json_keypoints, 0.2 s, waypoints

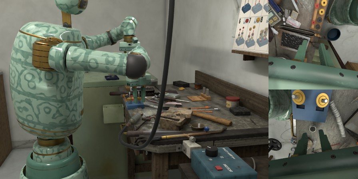R 429 24 52, 1 -1 -100, 88 48 1, 30. L 382 263 196, -1 0 -100, -99 -14 1, 32. Base. Camera 431 -1193 376, -2 98 -22, 100 1 -2
{"right": {"points": [427.9, 25.1, 172.4, 407.7, 11.5, 52.3, 451.2, 35.5, 52.5]}, "left": {"points": [382.6, 262.7, 316.1, 356.1, 259.5, 196.3, 407.2, 266.7, 195.9]}, "base": [0.0, 0.0, 0.000]}

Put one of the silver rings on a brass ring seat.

{"right": {"points": [428.4, 24.0, 155.9, 406.6, 12.2, 35.9, 450.0, 36.1, 35.9]}, "left": {"points": [369.2, 274.2, 316.6, 342.7, 271.0, 196.8, 393.8, 278.2, 196.4]}}
